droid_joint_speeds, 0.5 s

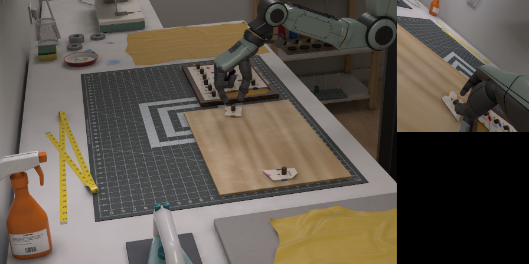R joints 26 4 109 -3 -76 4, 550 -220 60, 0 0 -100, 86 -51 0, 12, tips 19 35 149, 21 78 150, 8 53 89, -14 48 79. Torso joints 779. Base. Camera 1790 1010 795, -60 -67 -44, -73 68 -5

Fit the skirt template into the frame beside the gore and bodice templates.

[0.00, -0.01, -0.07, 0.00, 0.08, 0.00, 0.90, 0.000, 0.003, 0.001, 0.000, 0.000, 0.000, 0.000, 0.000, 0.000, 0.000, 0.000, 0.000, 0.000, 0.000, 0.000, 0.000]
